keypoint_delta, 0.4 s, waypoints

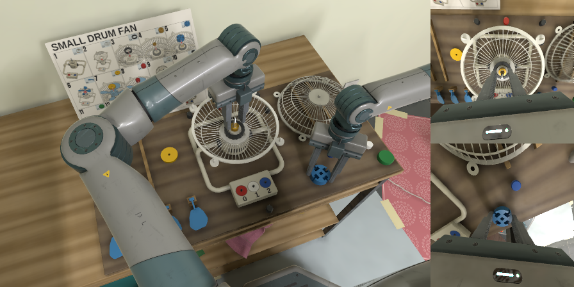R 282 817 384, -7 98 -20, 93 0 -36, 52. L 36 701 491, 0 100 -1, 88 0 47, 34. Base. Camera 849, -2 86 51, 100 2 0

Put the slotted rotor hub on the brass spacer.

R471398521508500501486501501 L499354503509498464496500511 B500500500
